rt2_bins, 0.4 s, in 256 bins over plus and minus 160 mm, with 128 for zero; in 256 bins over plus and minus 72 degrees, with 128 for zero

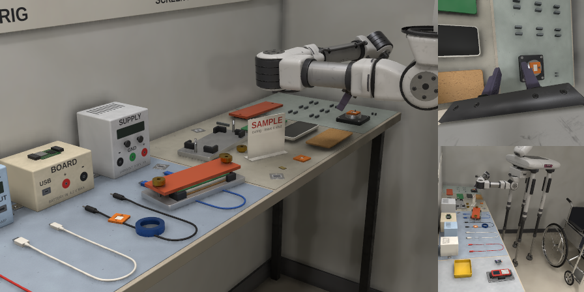R 435 -469 83, 38 -41 -83, -22 -91 35, 43. Base. Camera 348 1233 524, 26 -91 -33, -96 -27 -1

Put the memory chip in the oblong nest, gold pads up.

0 151 202 128 126 150 149 161 128 128 128
